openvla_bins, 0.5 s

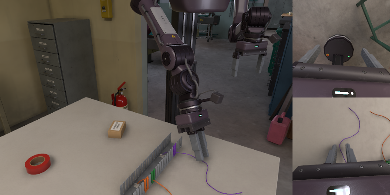R 155 159 594, 22 97 -8, -64 8 -77, 23. L 404 -104 857, 1 91 42, -94 15 -29, 110. Camera 1277, -1 -91 -42

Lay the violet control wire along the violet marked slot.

118 82 114 139 121 142 166 128 128 128 128 128 128 255
